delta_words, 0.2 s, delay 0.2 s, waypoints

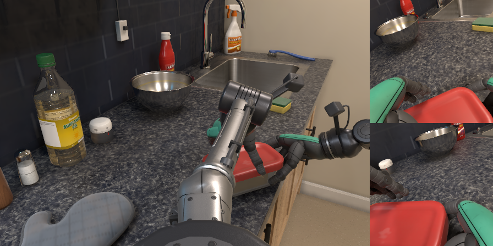R 169 405 558, -74 62 -27, -33 1 94, 69, tips 15 7 125, 23 93 126, 6 89 125, -10 43 56, -22 42 51. L 118 348 538, 31 94 16, 38 3 -93, 96, tips 15 15 122, 21 -107 124, 3 -108 125, -13 -108 121, -27 -107 100. Camera 429, -1 45 89, 100 3 0

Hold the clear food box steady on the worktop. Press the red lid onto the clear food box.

R right 10 away 10 tipaway 0 close 14t502513500i500494501m500492499r500500500l501499501 L right 10 up 80 near 40 tipaway 5 ccw 2 tipleft 4 close 1t500500500i501499500m500500500r500500500l499499499
